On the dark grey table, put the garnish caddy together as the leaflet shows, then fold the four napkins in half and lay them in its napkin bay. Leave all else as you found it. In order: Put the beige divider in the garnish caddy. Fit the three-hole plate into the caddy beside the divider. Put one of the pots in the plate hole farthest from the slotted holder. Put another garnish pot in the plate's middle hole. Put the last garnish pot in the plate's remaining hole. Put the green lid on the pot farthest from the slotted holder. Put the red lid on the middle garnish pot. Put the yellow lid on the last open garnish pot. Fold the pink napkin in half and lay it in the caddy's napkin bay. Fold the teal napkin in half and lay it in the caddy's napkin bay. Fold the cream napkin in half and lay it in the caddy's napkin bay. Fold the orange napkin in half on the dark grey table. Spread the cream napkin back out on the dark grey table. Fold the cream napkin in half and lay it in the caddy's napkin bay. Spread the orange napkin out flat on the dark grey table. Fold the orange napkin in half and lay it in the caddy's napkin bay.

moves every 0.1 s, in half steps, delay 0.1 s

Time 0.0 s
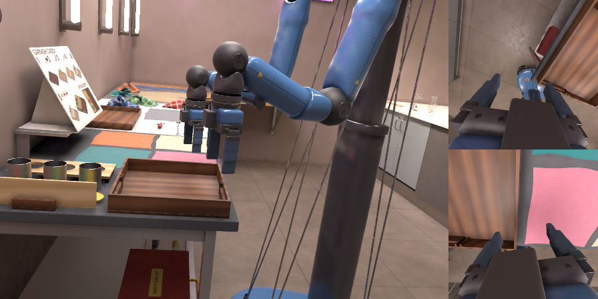C515 R482583562500600500465500594094e551532603 L505563458500600500465500594094e572528493

hold
B503500504
B509501515
B517503529
B523504538
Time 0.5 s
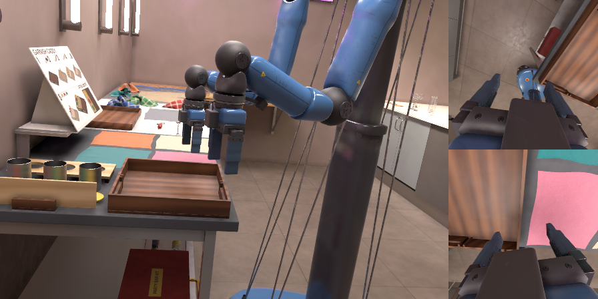C515 R480582555500600499460500592094e546532598 L507562452500600500460500592094e572528490

B526505541
B524504539
B519503531
B510502518
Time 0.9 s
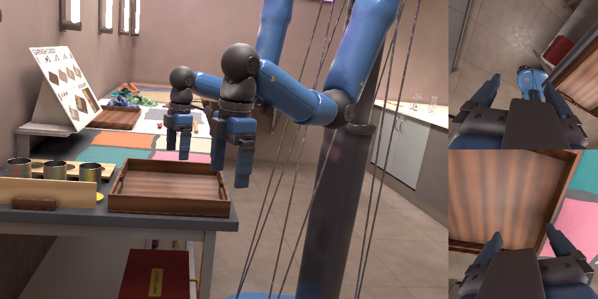C515 R471583535500600500450500587094e533532587 L510564435500600501450500587094e572528482

hold
B500500501
B501500502
B503500504
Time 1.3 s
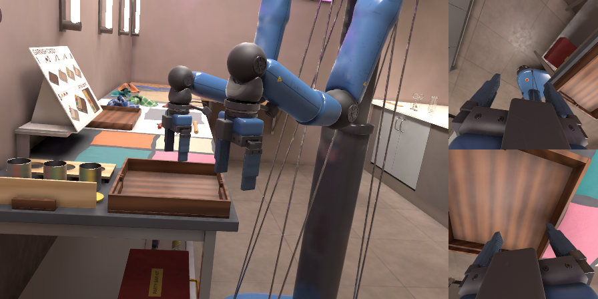C515 R472582534500600500449500586094e532532585 L513562435500600500449500586094e572528482

B504500506
B505501507
B506501508
B506501510
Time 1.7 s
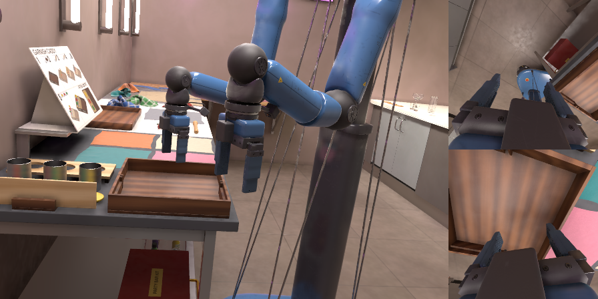C515 R470583529500600500447500585094e530532583 L513563431500600500447500585094e572528480

B506501511
B507501512
B508501513
B509501514
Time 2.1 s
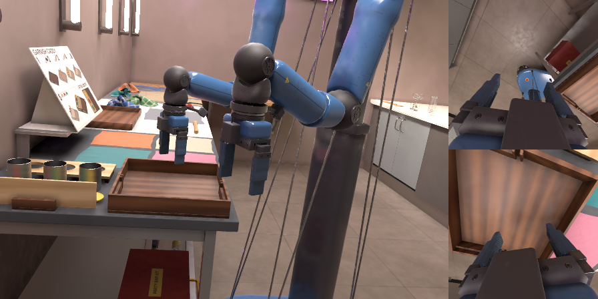C515 R469583524500600500444500583094e526532579 L516563427500600500444500583094e573528478

B509501515
B509501516
B510502516
B510502516
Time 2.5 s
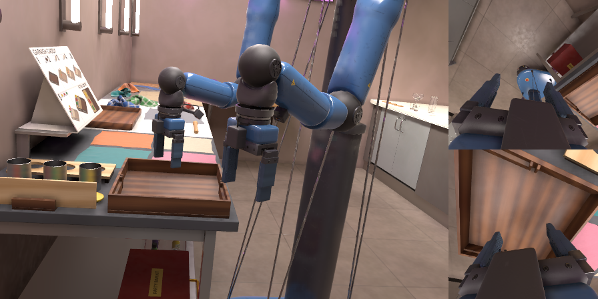C515 R467583515500600500440500580094e522532573 L518563421500600500440500580094e573528474

B510502517
B510501517
B511501517
B511501517
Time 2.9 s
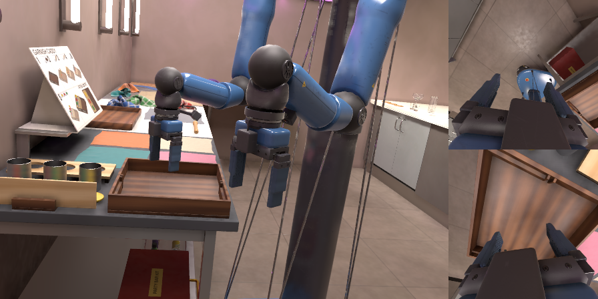C515 R466583506500600500436500577094e517532567 L522563415500600500436500577094e574528471

B510502517
B510502517
B510502516
B509501515
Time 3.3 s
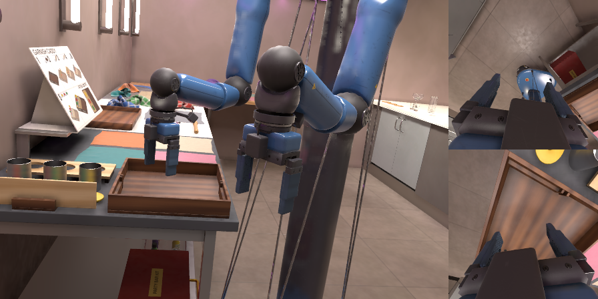C515 R465583497500600500432500573094e513532560 L526563409500600500432500573094e575528468

B508501515
B508501514
B508501513
B508501512
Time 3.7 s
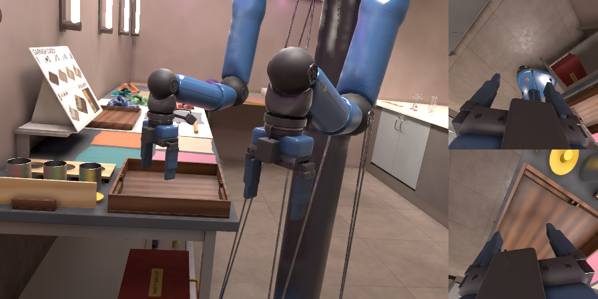C515 R465583489500600500429500570094e510532555 L529563404500600500429500570094e576528465

B507501511
B506501509
B505501508
B504501507
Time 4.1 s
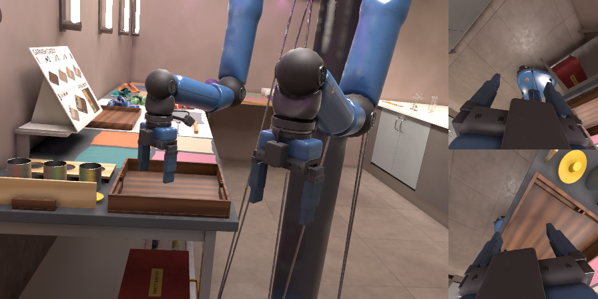C515 R465583484500600500427500568094e508532551 L532563401500600500427500568094e576528463

B503500505
B502500504
hold
hold
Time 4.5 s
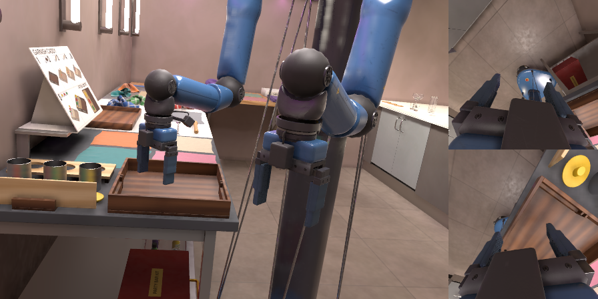C515 R465583482500600500426500567094e508532549 L533563400500600500426500567094e577528462

hold
hold
hold
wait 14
R500498500 L500504500
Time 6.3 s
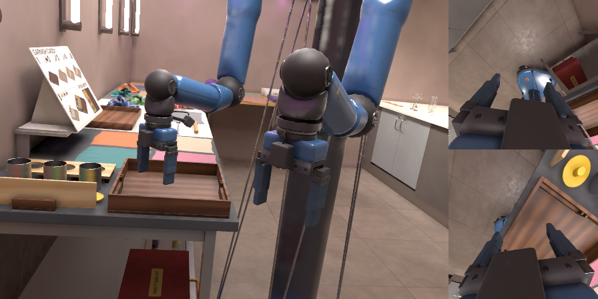C515 R465583482500600500426500567094e508532549 L533563400500600500426500567094e577528462

Re499514498 L500512500e500514500
R500498500e498526497 L500522500e500526500
Re498530497 L500528500e500532500
Re497532495 L500530500e500532500
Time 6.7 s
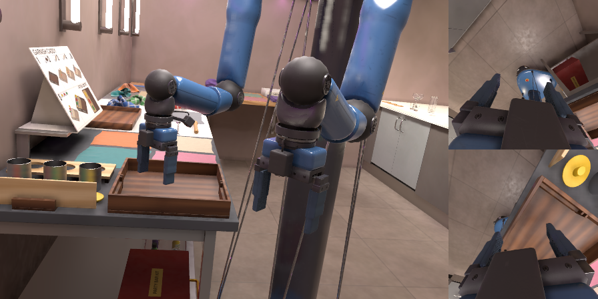C515 R465582482500600500426500567094e507536549 L533568400500600500426500567094e577532462

Re497534495 L500532500e500534500
R500500500e496530493 L500530500e500532500
Re497524495 L500524500e500526500
R501502502 L501518502e500518500
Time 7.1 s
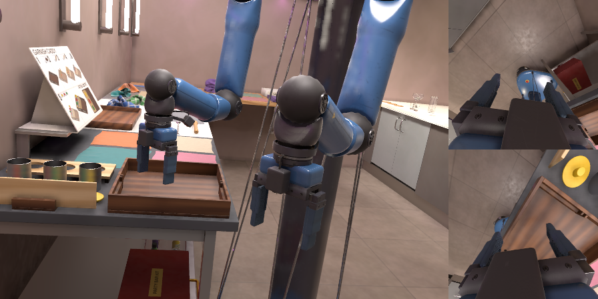C515 R465583482500600500426500567094e507543548 L533574400500600500426500567094e577539462

hold
hold
L500500500
R500500500
hold
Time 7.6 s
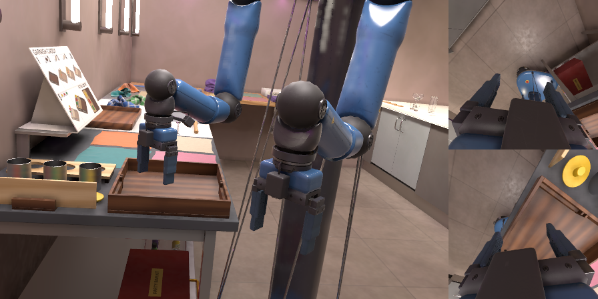C515 R465583482500600500426500567094e506544548 L533575400500600500426500567094e577540462

R500500500500500500460
R487500498500504500460
R472498496499508503460
R454496493498514504500
R435496490498520504500
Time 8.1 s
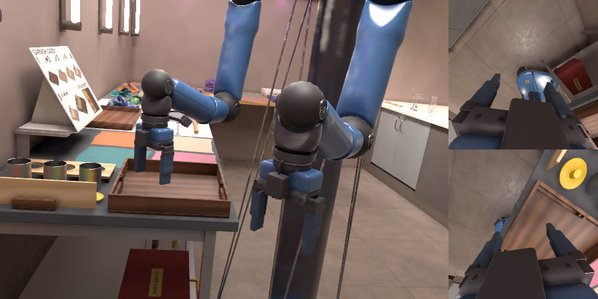C515 R461582481499600499429500570087e504543545 L533576400500600500426500567094e577540462

R419496486497526507460
R408496484497528507470
R402496485497530507500
R402494485498530508500
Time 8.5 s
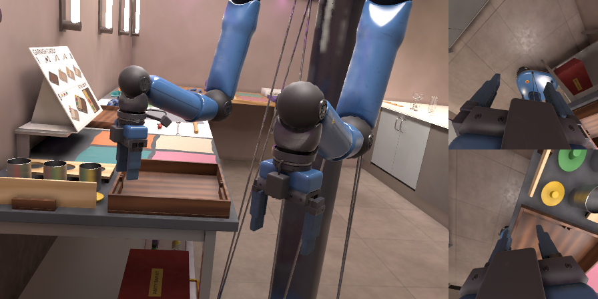C515 R442582478495600498445499583054e495540537 L533576400500600500426500567094e577540462

R402494485496530509500
R402494485495530508500
R402494485495530508500
R403494484498530508500
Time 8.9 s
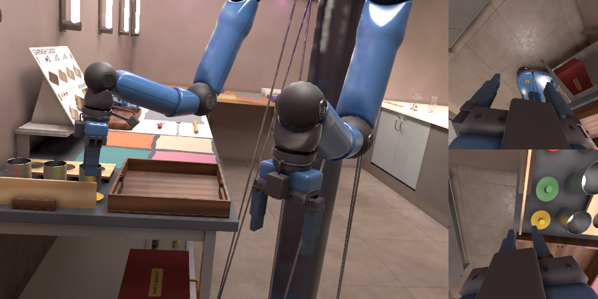C515 R420581475489599497466499594036e482535530 L533576400500600500426500567094e577540462

R407502486498532508500
R414514487495530508500
R431536491497520507500
R451556493498508504500
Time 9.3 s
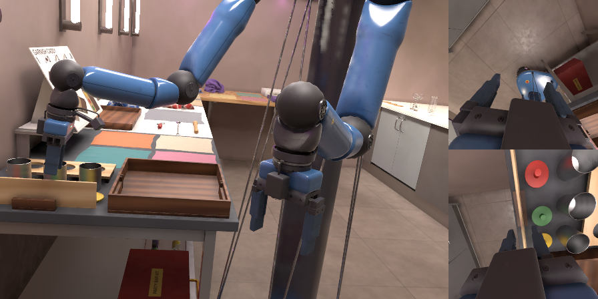C515 R400583472484599498488500599036e470526523 L533576400500600500426500567094e577540462

R472556496
R489542497
R496530498
R497518499
